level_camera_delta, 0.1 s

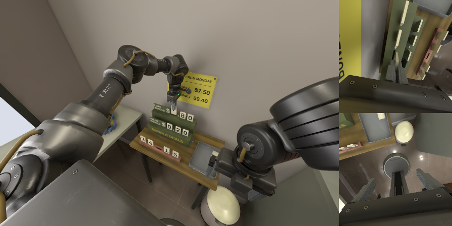R 173 373 119, 0 100 0, 87 0 -50, 110. L 30 459 595, 0 100 -1, -46 -1 -89, 5. Base. Camera 685, 0 65 76, 100 0 0

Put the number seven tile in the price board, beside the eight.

R499500499 L502504505501500500501 B500500500
